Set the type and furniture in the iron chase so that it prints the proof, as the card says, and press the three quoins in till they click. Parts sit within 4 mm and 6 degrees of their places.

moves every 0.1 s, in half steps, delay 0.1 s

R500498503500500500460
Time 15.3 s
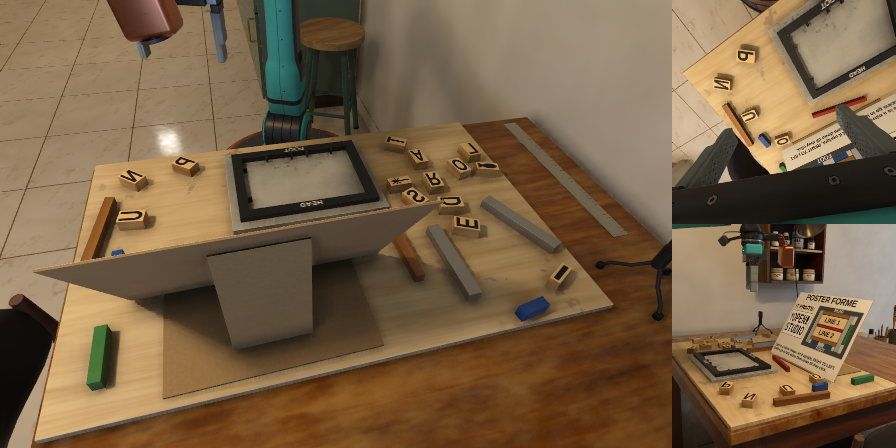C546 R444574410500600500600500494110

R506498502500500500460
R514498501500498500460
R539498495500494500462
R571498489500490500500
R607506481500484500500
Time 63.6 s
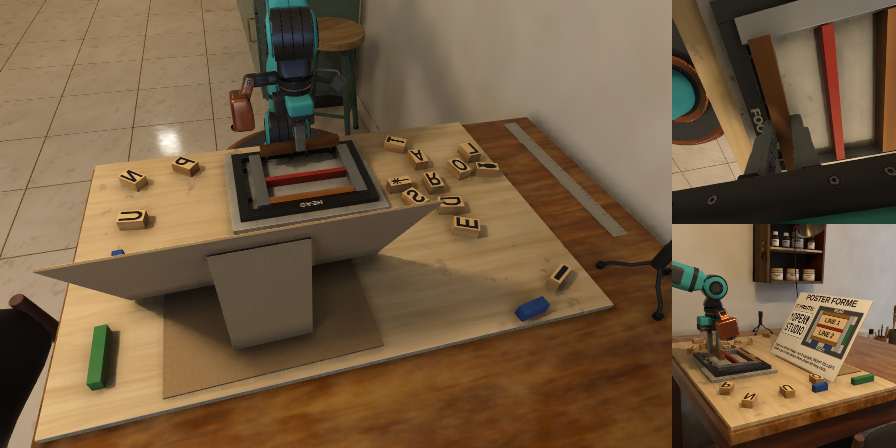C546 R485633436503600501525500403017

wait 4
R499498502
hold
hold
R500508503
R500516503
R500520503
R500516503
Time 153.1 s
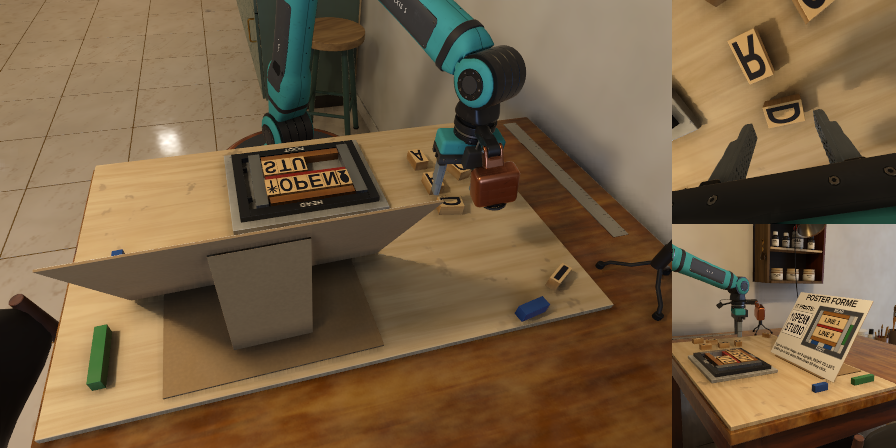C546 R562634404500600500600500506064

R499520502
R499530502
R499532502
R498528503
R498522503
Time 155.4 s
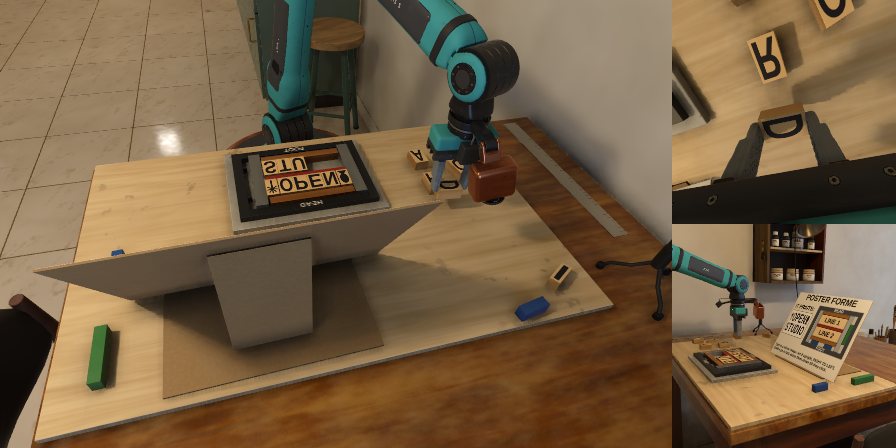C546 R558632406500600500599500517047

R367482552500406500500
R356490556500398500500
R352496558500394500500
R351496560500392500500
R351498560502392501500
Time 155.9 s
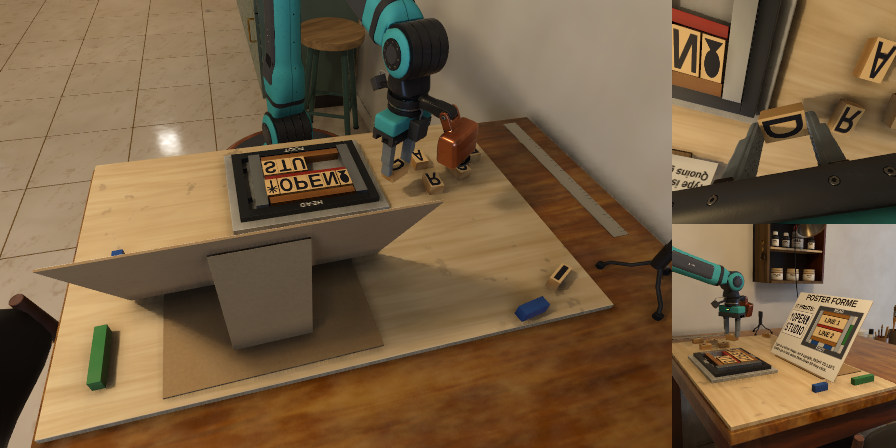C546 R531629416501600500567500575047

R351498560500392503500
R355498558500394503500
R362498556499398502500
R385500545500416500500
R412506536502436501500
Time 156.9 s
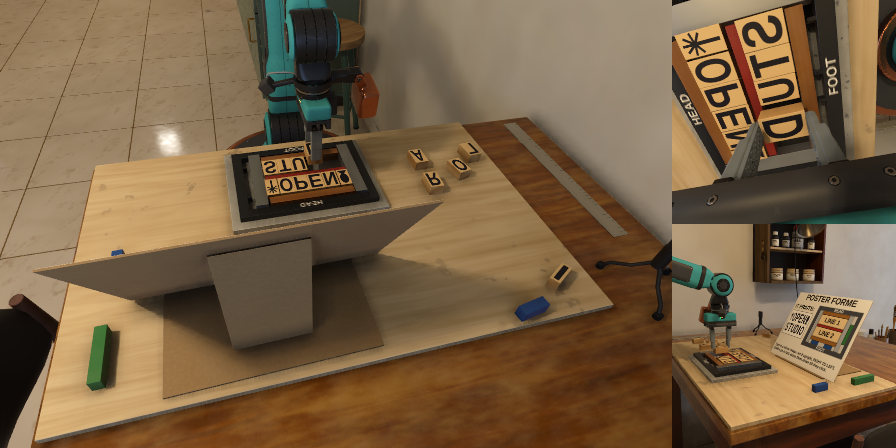C546 R492631430500600500475500597047

hold
hold
hold
R502498501
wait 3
R500506503
R502516504
R502524504
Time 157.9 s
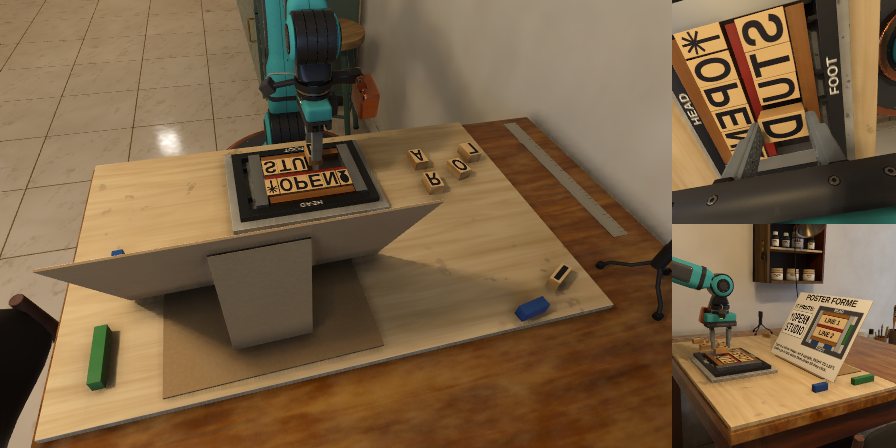C546 R493631430500600500475500597047

R500528503
R498528503
R496524502
R494518501
hold
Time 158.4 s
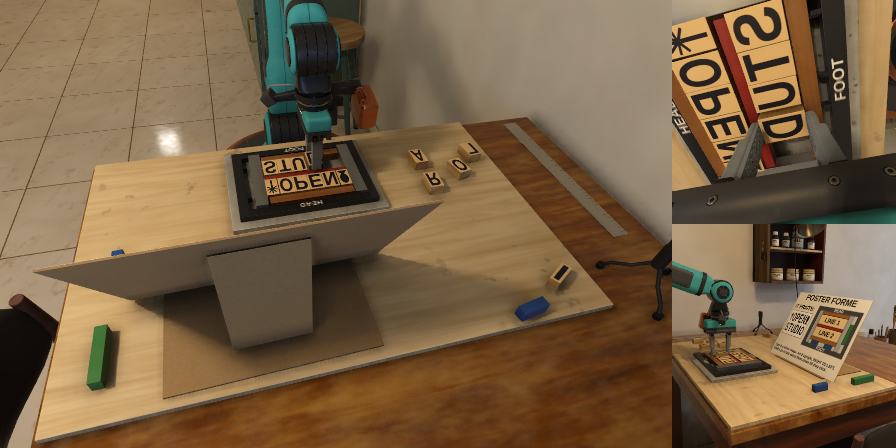C546 R493637430500600500475500597047

R497504500
hold
hold
hold
R500498503500500500510
R500498503500500500505
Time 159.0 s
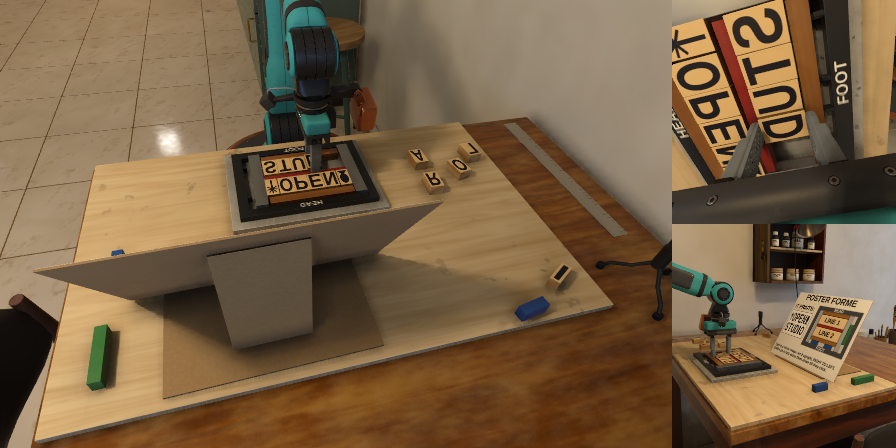C546 R492638430500600500475500597047

hold
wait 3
R499490502
R500482500
R503472500
R509466494500502500500
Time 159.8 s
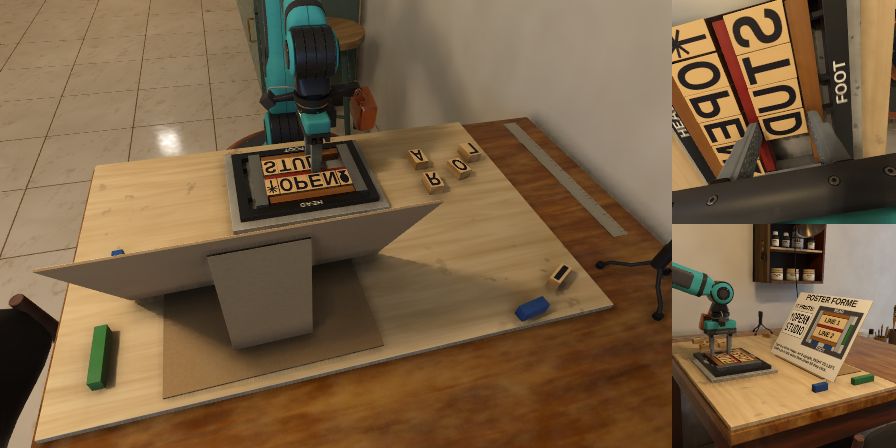C546 R492637430500600500475500597052

R530472480500508500500
R555482464500516500512
R585492444500524500500
R609496430500530500500
R625498419498534499500
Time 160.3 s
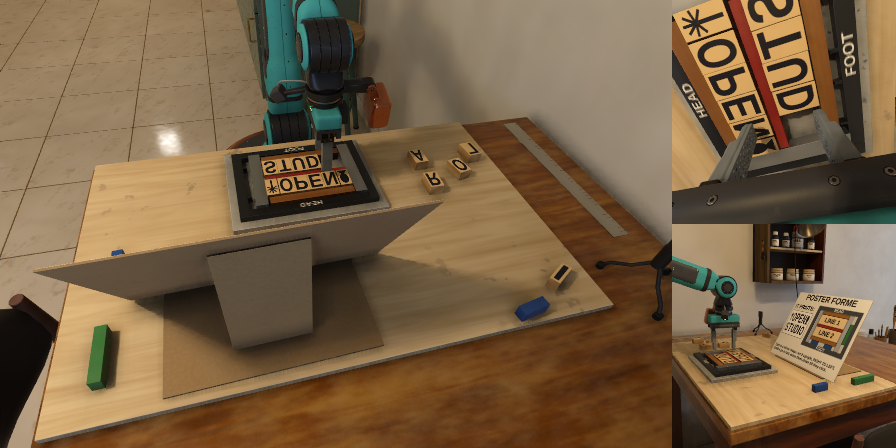C546 R500633425500600500482500598064

R632498417498536499500
R633498415498538499500
R633498415498538499500
R634498414500538497500
R634498414500536497500
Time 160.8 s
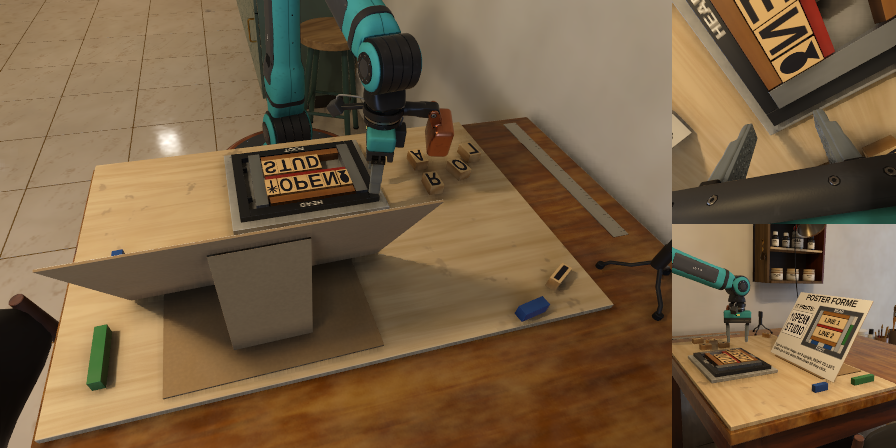C546 R526633409499600500508500600064

R634498414500536497500
R632498412498536499500
R632498412498536499500
R632498412498538499500
R631498414498538499500
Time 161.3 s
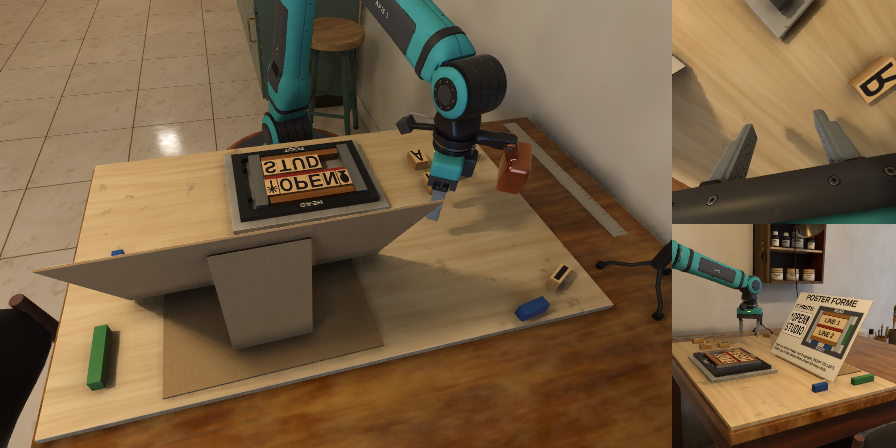C546 R554633391500600500533500594064

R631498414498538499500
R631496414498536499500
R631496414498536499500
R627498416498536499500
R622498419498534499500
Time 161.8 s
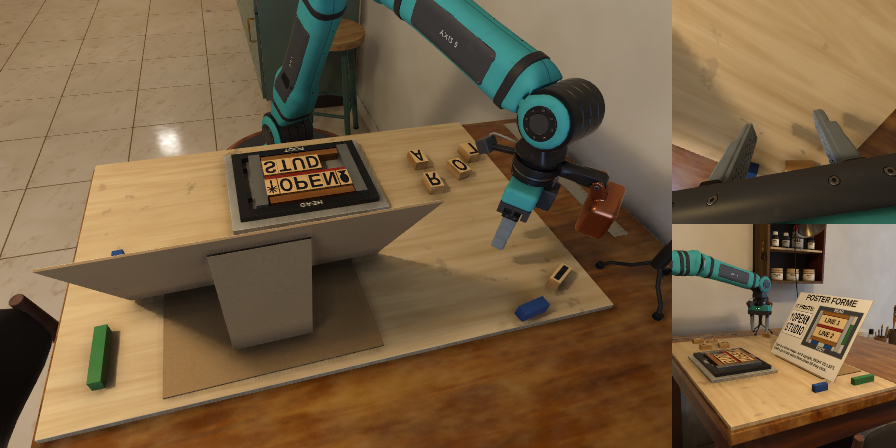C546 R581633374500600500557500583064

R601500434500528500500
R576502450498522499500
R545504471
R520504487
R505502496
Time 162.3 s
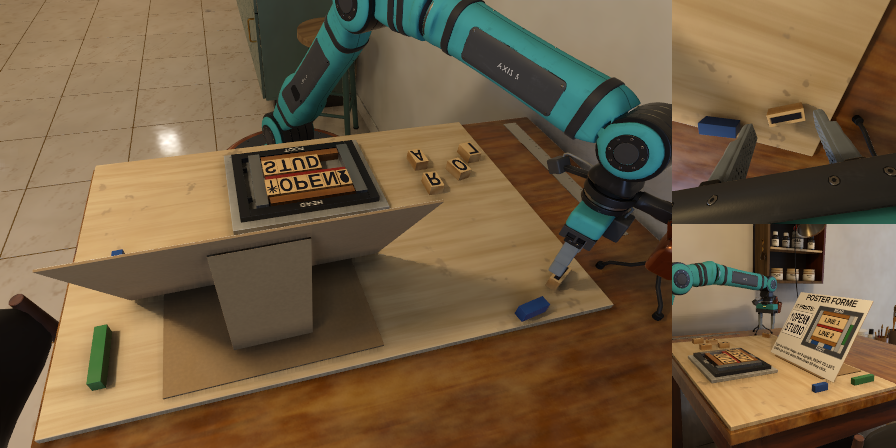C546 R601634361500600500571500570064

hold
hold
R499498502
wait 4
R496496502
hold
hold
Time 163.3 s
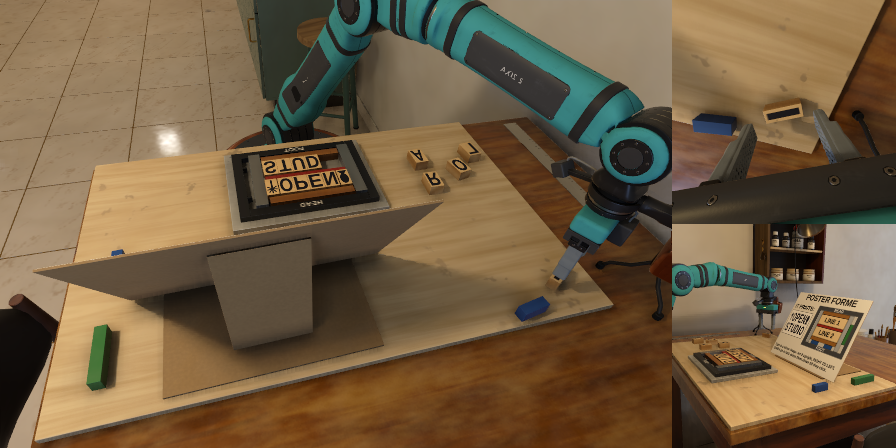C546 R602634360500600499572500570064

hold
hold
R498506503
R498518503500502500500
R498528503
R499532502
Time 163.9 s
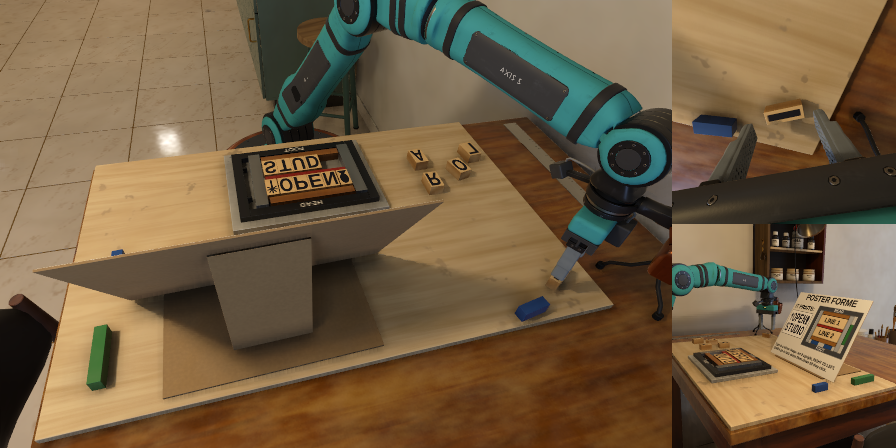C546 R602636360500600500572500570064

R499528502
R499522502
R499514502
R499510502
hold
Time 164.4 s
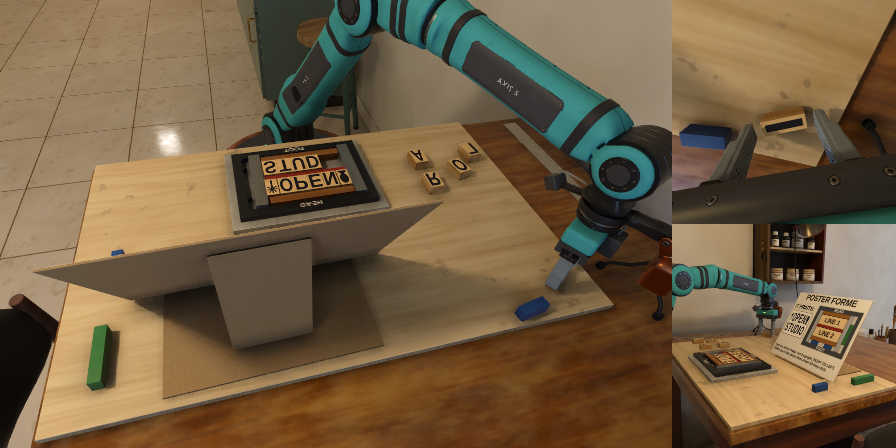C546 R602642360500600500572500569064

hold
hold
R498496503500500500468
hold
hold
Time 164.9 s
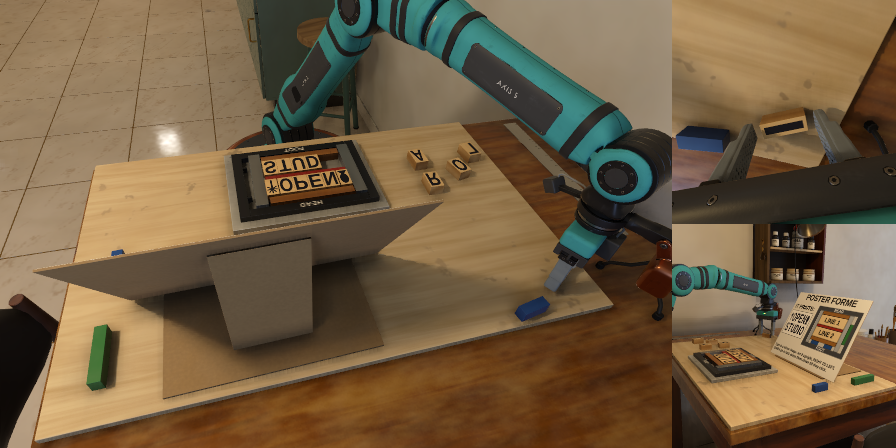C546 R602643360500600500572500569057

hold
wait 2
R499486502
R499474502
R496456502
R494444505501502498500
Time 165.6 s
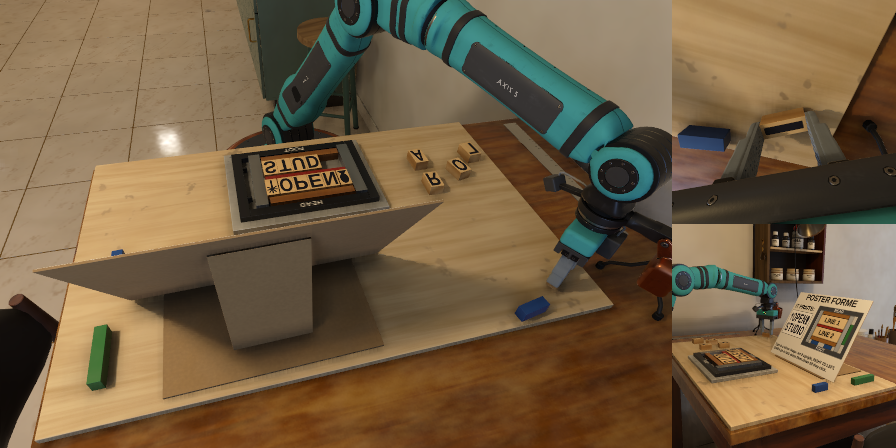C546 R602641360500600500572500569047

R478438516501512498500
R460438530500524500500
R428450551500540500500
R404466570500554500500
R384480585500566500500
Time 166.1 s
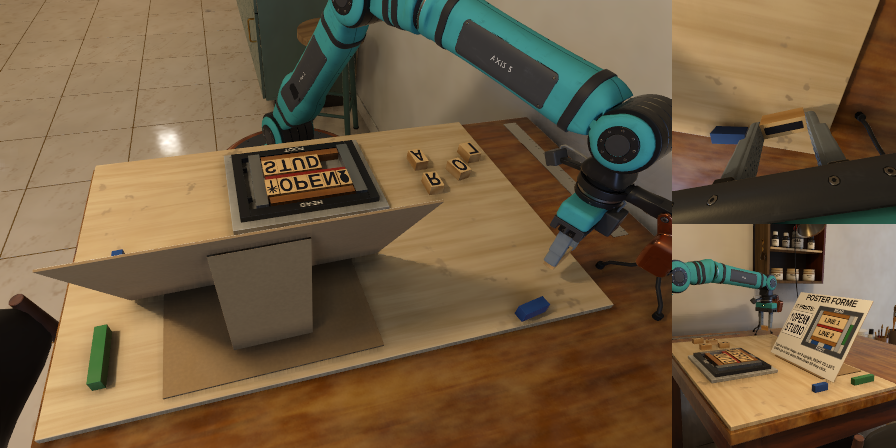C546 R596631364500600500579500561047

R377490592500572500500
R373494594499574502500
R370496594499574502500
R370496594499574502500
R370496594502574501500
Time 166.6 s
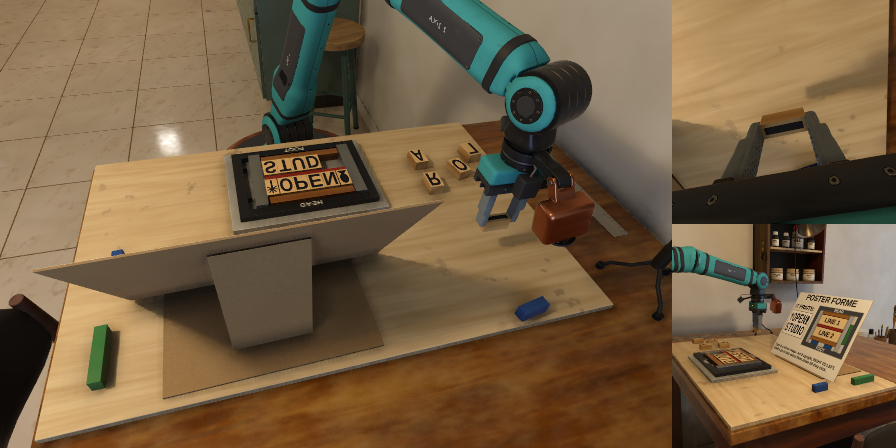C546 R572629381500600500599500516047

R370498594502574501500
R370498594502576501500
R370496594500576500500
R371496593500576500500
R371496593502574501500
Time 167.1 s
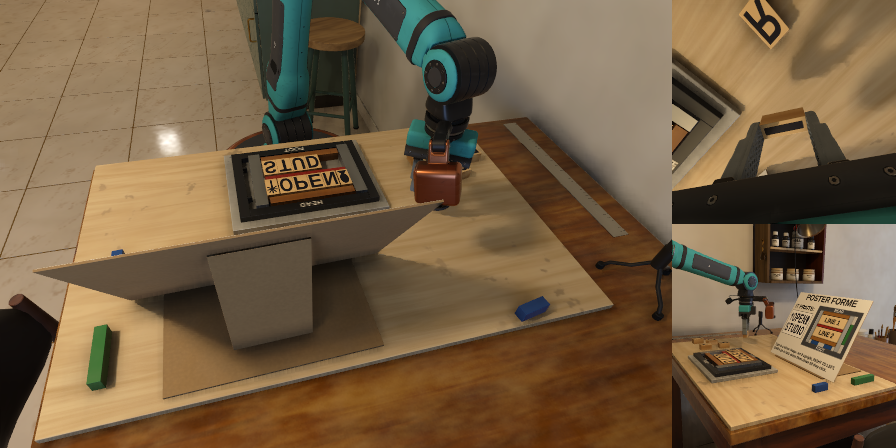C546 R545629399501600500593499463047

R371498593500574503500
R370496594500574503500
R370496594500574503500
R374496592502572501500
R382498586502568501500
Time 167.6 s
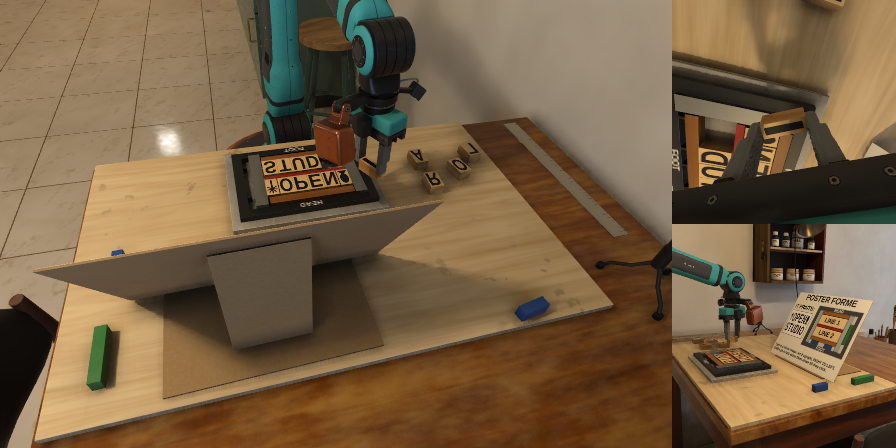C546 R519629418500600500561500421047

R401502573502558501500
R425504556500544503500
R455508533500526503500
R476510515
R491508506500504500500
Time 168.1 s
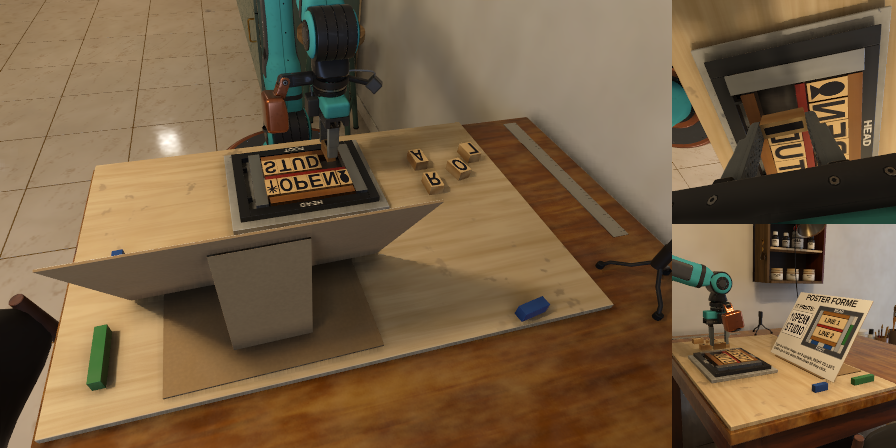C546 R500629431500600500527500404047

hold
hold
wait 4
R502498501
hold
hold
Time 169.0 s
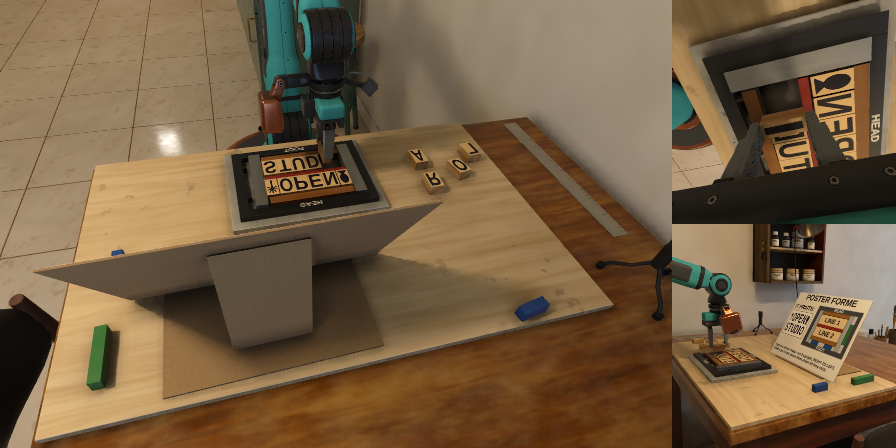C546 R499631431500600500525500403047

hold
R500508503
R500516503499500502500
R500526503
R500528503
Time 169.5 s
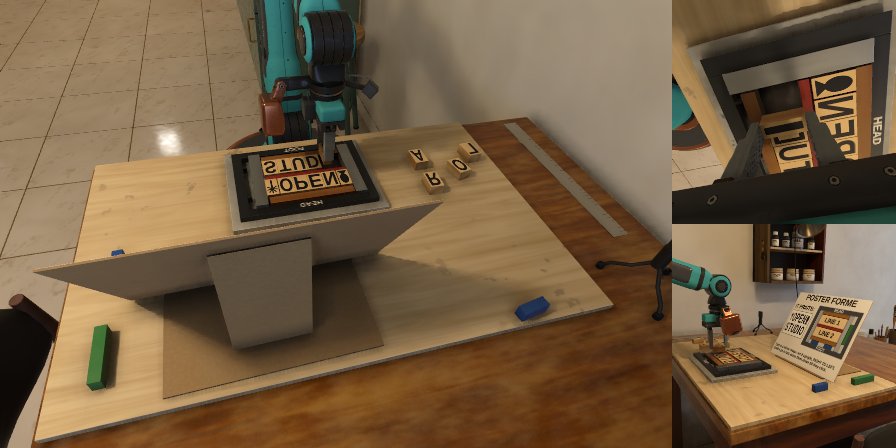C546 R499633432500600500525500403047

R498528503
R496524502
R496516502
R496510502
hold
